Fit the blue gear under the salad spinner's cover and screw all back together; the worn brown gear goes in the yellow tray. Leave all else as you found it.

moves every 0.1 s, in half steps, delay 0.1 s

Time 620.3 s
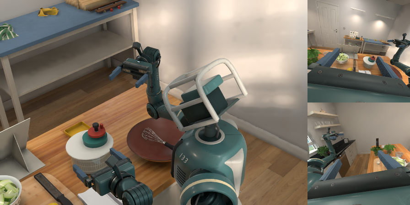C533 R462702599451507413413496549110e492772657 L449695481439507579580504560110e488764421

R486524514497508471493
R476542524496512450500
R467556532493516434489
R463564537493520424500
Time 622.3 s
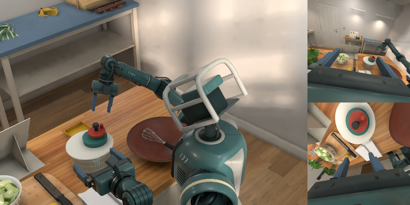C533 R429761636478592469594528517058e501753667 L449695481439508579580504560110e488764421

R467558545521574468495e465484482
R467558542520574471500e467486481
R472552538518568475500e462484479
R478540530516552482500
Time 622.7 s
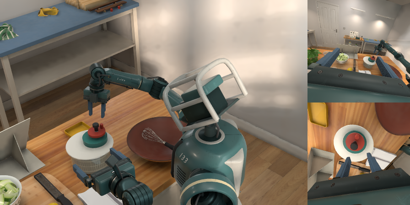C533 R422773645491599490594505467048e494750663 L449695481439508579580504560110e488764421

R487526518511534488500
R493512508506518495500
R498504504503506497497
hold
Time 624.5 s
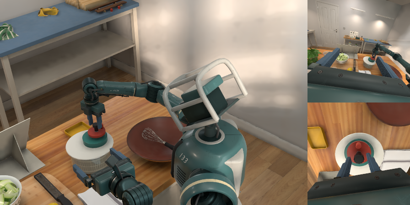C533 R419789648500600500581500442045e490753661 L449695481439507579580504560110e488764421

R500500500500500500460
R499500498500500500463
hold
hold
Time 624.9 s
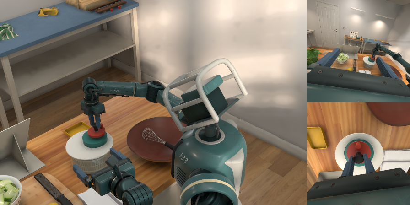C533 R419789648500600500581500441028e490753661 L449695481439507579580504560110e488764421

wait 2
R500506500498498501500
R500512500498490501500
R500512500500452500500
R500512500502412499500
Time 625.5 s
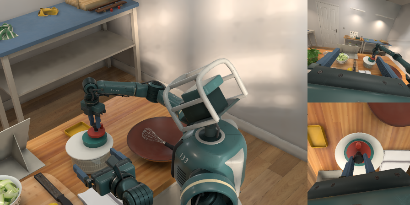C533 R419789648499600500584500446028e491753661 L449695481439507579580504560110e488764421

R500512500502390499500
R500512500502390499500
R500512500502416499500
R500512500502442499500
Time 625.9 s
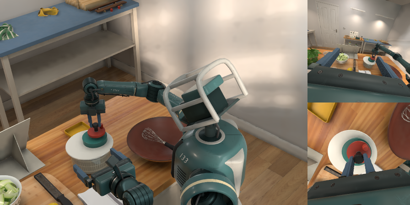C533 R419789648499600500599501515028e491752661 L449695481439507579580504560110e488764421

R500512500502458499500
R500512500502462499500
R500512500502462499500
R500512500500456497500
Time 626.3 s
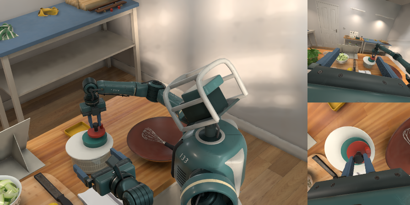C533 R419789648499600500590501544028e491752661 L449695481439507579580504560110e488764421

R500512500500430497500
R500512500502404499500
R500512500502390499500
R500512500500388497500
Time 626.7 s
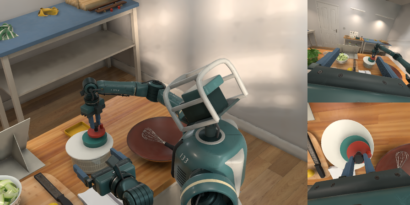C533 R419789648499600500554500584028e491752661 L449695481439507579580504560110e488764421

R500512500500386497500
R500512500502386499500
R500512500502386499500
R500512500502386499500
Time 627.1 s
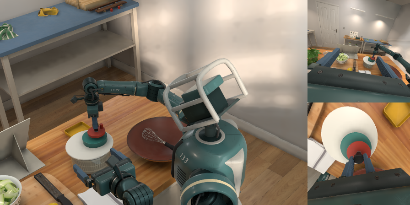C533 R419789648499600499478500597028e491752661 L449695481439507579580504560110e488764421

R500512500502386499500
R500512500503386497500
R500512500503384497500
R500512500502386499500
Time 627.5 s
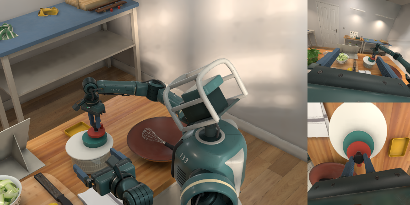C533 R419789648500600500414500551028e491751661 L449695481439507579580504560110e488764421

R500512500502386499500e505494503
R500512500502386499500
R500512500502386499500
R500512500502386499500
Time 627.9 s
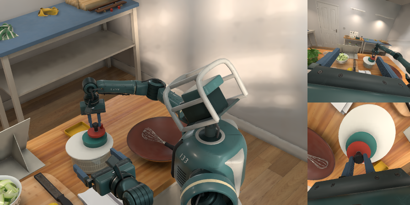C533 R419789648500600500404500474028e491750661 L449695481439507579580504560110e488764421

R500512500502386499500
R500512500502394499500
R500508500502428499500
R500504500502468499510
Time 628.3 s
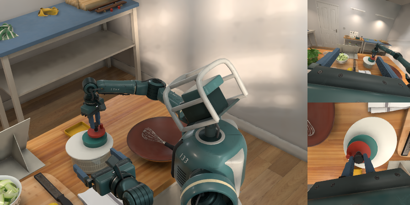C533 R419789648499600500448500415028e491750661 L449695481439507579580504560110e488764421

R500502500500488500509
R500498500500494500500
hold
hold
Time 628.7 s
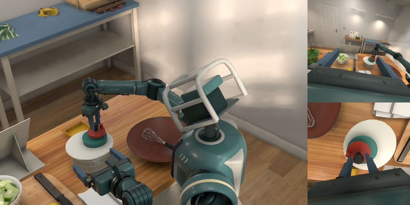C533 R419789648500600500456500410038e491750661 L449695481439508579580504560110e488764421

hold
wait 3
R500500500500544500500
R500500500500590500500
R500500500500612500500
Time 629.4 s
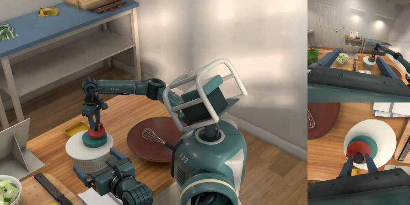C533 R419789648500600500447500415037e491750661 L449695481439507579580504560110e488764421

R500500500500614500500
R500500500498612501500
R500502500498612501500
R500502500500614500500
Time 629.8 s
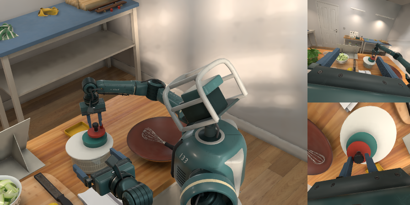C533 R419788648500600500402500480037e491750661 L449695481439508579580504560110e488764421

R500500500500614500500
R500500500500614500500e504496502
R500500500500612500500
R500500500500612500500
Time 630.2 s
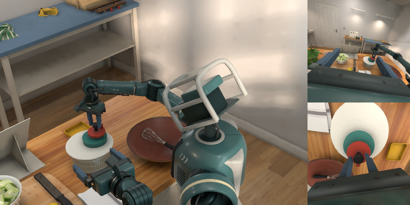C533 R419789648500600500418500557037e491751661 L449695481439508579580504560110e488764421

R500500500501612502500
R500500500501614502500
R500500500498614501500
R500500500498612501500
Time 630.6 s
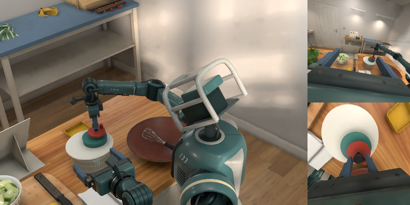C533 R419789648500600500485500599037e491751661 L449695481439508579580504560110e488764421

R500500500500612500500
R500500500500614500500
R500500500500614500500
R500500500500612500500
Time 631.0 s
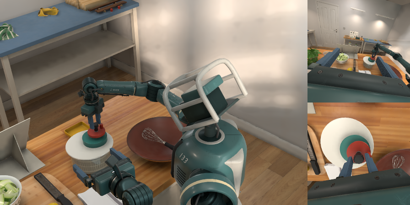C533 R419789648500600500561500579037e491752661 L449695481439507579580504560110e488764421

R500500500500612500500
R500500500500614500500
R500500500500614500500
R500500500500614500500e500498500
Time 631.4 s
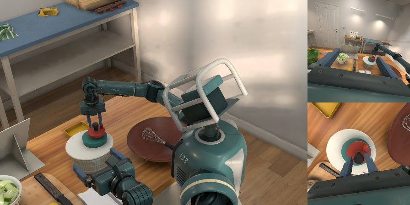C533 R419789648500600500599500510037e490752661 L449695481439508579580504560110e488764421

R500502500500606500463
R500500500500570500500
R500500500500530500500
R500500500500504500500
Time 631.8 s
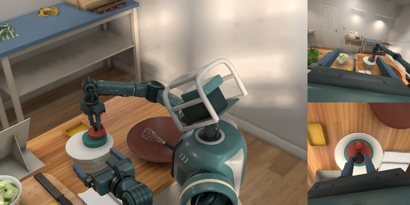C533 R419789648501600500583500444029e490753661 L449695481439507579580504560110e488764421

R500500500500490500500
R500500500500452500500
R500500500500412500500
R500500500500392500500
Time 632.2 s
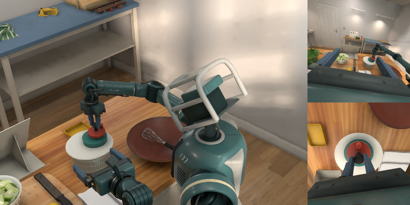C533 R419789648500600500588500453028e490752661 L449695481439508579580504560110e488764421

R500500500500388500500
R500500500500388500500
R500500500500388500500
R502500499500388500500
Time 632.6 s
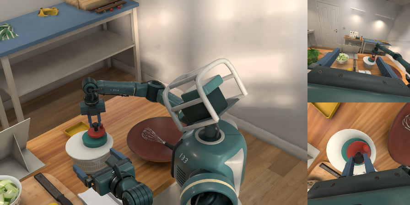C533 R419789648500600500596500529028e491752661 L449695481439507579580504560110e488764421

R502500499500388500500
R500500500502388499500
R500500500502386499500
R500500500502386499500
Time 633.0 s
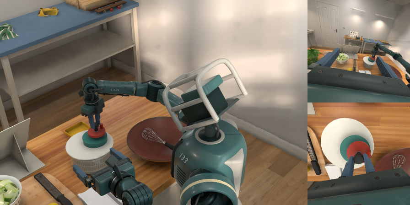C533 R419789648500600500546500589028e491752661 L449695481439508579580504560110e488764421

R500500500502388499500
R500500500502388499500
R500500500502388499500
R500500500502388499500
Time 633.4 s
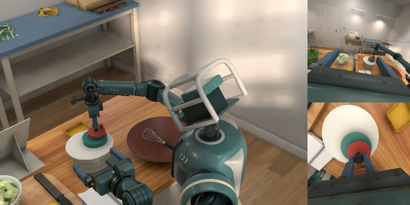C533 R419789648500600499467501594028e491751661 L449695481439507579580504560110e488764421

R501500502503388500500
R500500500503388500500
R498500501503386500500
R498500501501388502500e503490503
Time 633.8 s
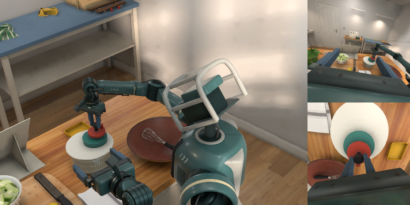C533 R419789648500600500409500542028e491751661 L449695481439507579580504560110e488764421

R498500501500388500500
R500500500500388500500
R500500500500386500500
R500500500500386500500
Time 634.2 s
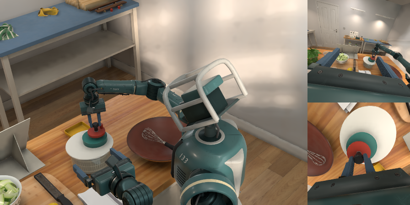C533 R419789648500600500407500463028e491750661 L449695481439507579580504560110e488764421

R500500500500394500500
R500500500500432500500
R500500500500470500510
R500500500500490500509
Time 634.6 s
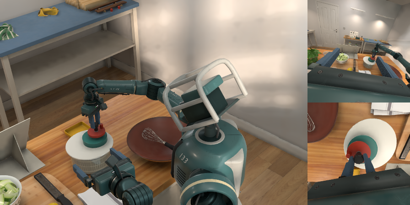C533 R419789648500600500452500412028e491749661 L449695481439507579580504560110e488764421

hold
R500500500500498500500
hold
hold
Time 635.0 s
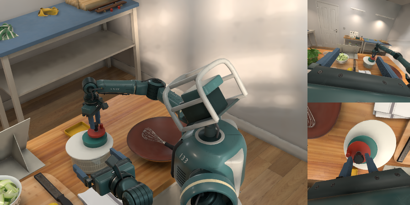C533 R419788648500600500456500410037e491749661 L449695481439507579580504560110e488764421

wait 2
R500500500500546500500
R500500500500590500500
R500500500500610500500
R500500500501612502500
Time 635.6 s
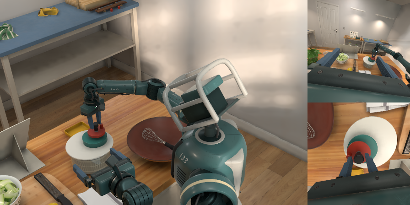C533 R419788648500600500431500427037e491750661 L449695481439508579580504560110e488764421

R500500500501614502500
R500500500500614500500
R500500500498614501500
R500500500498612501500
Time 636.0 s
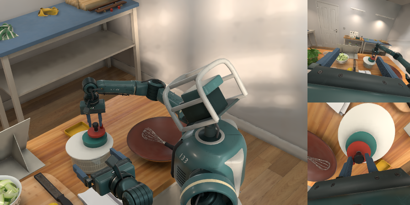C533 R419788648500600500400500500037e491750661 L449695481439507579580504560110e488764421

R500500500500612500500e500496500
R500500500500614500500
R499500498500614500500
R500500500500614500500
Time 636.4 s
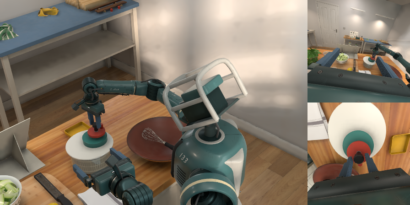C533 R419788648500600500431500572037e491750661 L449695481439507579580504560110e488764421

R500500500501612502500
R500500500501612502500
R500500500498612501500
R500500500498614501500
